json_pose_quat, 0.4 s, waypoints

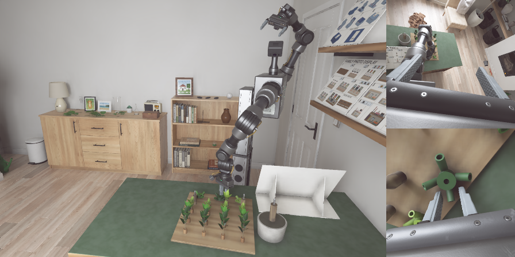R -97 -564 828, 0 0 -100, -85 53 0, 33. L 30 -176 1772, -32 -74 -59, -93 13 35, 110. Base. Camera 248 -1785 1627, -39 87 -29, 91 41 1
{"right": {"position": [-0.097, -0.564, 0.828], "rotation": [0.001, 0.487, -0.874, 0.000], "gripper": 0.033}, "left": {"position": [0.030, -0.176, 1.772], "rotation": [0.423, 0.642, -0.620, 0.156], "gripper": 0.110}, "base": [0.000, 0.000, 0.000]}

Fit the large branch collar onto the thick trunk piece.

{"right": {"position": [-0.097, -0.563, 0.828], "rotation": [0.001, 0.483, -0.876, 0.000], "gripper": 0.001}}
